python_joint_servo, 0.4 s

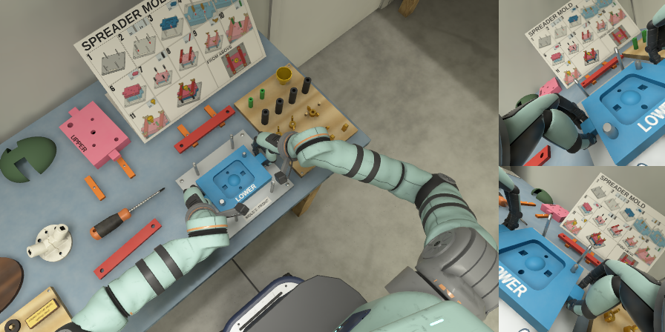R joints 15 40 -19 118 54 -85 65, 455 -218 32, 1 21 -98, 100 1 2, 11, tips 13 22 104, 13 53 105, 6 38 53. L joints 68 27 -81 103 53 -91 130, 454 -41 34, 2 -20 -98, -100 -2 -2, 18, tips 13 -23 104, 18 -54 106, 3 -53 106. Torso joints 296. Base. Camera 194 33 959, 27 -22 -94, -64 -77 0
right.servo_j([0.265, 0.693, -0.328, 2.054, 0.944, -1.483, 1.140])
right.gripper.move(0.011)
right.move_thumb(0.013, 0.022, 0.104)
right.move_index(0.013, 0.053, 0.105)
right.move_middle(0.006, 0.038, 0.053)
left.servo_j([1.195, 0.464, -1.407, 1.792, 0.926, -1.580, 2.262])
left.gripper.move(0.018)
left.move_thumb(0.013, -0.023, 0.104)
left.move_index(0.018, -0.054, 0.106)
left.move_middle(0.003, -0.053, 0.106)
torso.move(0.296)
base.move(0.000, 0.000, 0.000)

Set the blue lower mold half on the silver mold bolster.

right.servo_j([0.254, 0.687, -0.334, 2.039, 0.922, -1.454, 1.123])
right.gripper.move(0.000)
right.move_thumb(0.014, 0.027, 0.103)
right.move_index(0.014, 0.048, 0.104)
left.servo_j([1.181, 0.459, -1.415, 1.779, 0.902, -1.563, 2.257])
left.gripper.move(0.004)
left.move_thumb(0.013, -0.028, 0.103)
left.move_index(0.018, -0.050, 0.105)
left.move_middle(0.003, -0.051, 0.105)
